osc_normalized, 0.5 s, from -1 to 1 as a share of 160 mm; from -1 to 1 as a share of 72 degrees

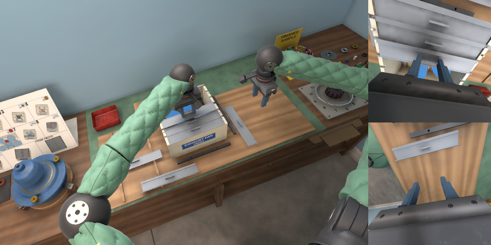R 516 -552 152, 0 0 -100, 88 -47 0, 54. L 713 -324 150, 1 -1 -100, 49 87 0, 39. Base. Camera 289 65 879, 45 -38 -81, -75 -65 -11

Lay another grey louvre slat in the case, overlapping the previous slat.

[0.000, 0.000, 0.000, 0.000, 0.000, 0.000, 0.02, -0.001, -0.002, -0.075, 0.000, 0.000, 0.000, 0.46, 0.000, 0.000, 0.000]
